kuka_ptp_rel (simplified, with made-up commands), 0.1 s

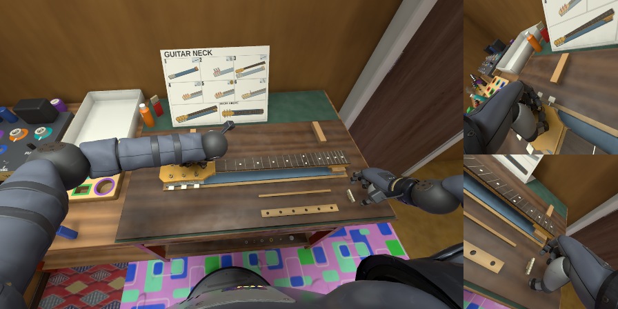R joints -21 111 -42 123 155 27 -47, 334 -457 906, 0 0 -100, 100 -9 0, 36, tips 15 11 125, 15 82 126, 6 43 74, -10 40 66, -22 39 60. L joints 69 13 -98 90 40 -101 129, 522 52 905, 0 0 -100, -67 -74 -1, 4, tips 18 -32 107, 18 -58 109, 6 -43 74, -10 -40 66, -21 -39 59. Torso joints 789. Base. Head -9 54. Camera 122 -12 1492, 58 -9 -81, -16 -99 0

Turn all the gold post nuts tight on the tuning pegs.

R: PTP_REL {A1 0.00, A2 -0.04, A3 0.01, A4 -0.08, A5 -0.02, A6 -0.08, A7 0.01}
R: GRIP(36.4)
L: PTP_REL {A1 0.00, A2 -0.06, A3 0.00, A4 -0.08, A5 0.01, A6 0.00, A7 -0.02}
L: GRIP(0.0)
L: SET_thumb({thumb_x 0.7, thumb_y -8.2, thumb_z -5.3})
L: SET_index({index_x 0.9, index_y 7.5, index_z -6.0})
L: SET_middle({middle_x 0.0, middle_y 1.0, middle_z -2.0})
L: SET_ring({ring_x 0.0, ring_y 0.0, ring_z -2.0})
L: SET_little({little_x 0.0, little_y 0.0, little_z -2.0})
